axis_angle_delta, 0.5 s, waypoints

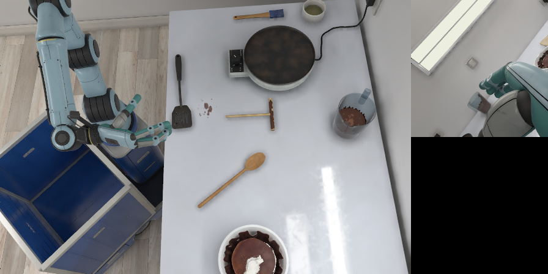R 302 -360 1186, 100 -4 -6, -3 -100 5, 114, tips 18 -13 147, 25 124 148, 5 124 149, -15 125 145, -33 123 122. Camera 111 -906 2212, 22 33 -92, 70 -71 -9

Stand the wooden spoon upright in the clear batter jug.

gripper: 8.1; index: -0.7 0.0 -0.1; middle: 0.2 -7.3 -5.6; ring: 0.3 -7.7 -6.5; little: 0.9 -7.8 -4.7
